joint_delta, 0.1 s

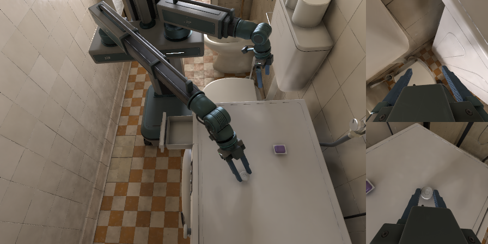R joints -40 190 190 -2 -51 4, 766 427 884, 50 39 -77, 61 -79 0, 34. L joints 60 4 10 0 -75 0, 289 582 838, 13 22 -97, 87 -50 0, 80. Torso joints 580. Camera 984 306 1638, -50 -12 -86, -3 99 -12

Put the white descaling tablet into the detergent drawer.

R484470470454525563467
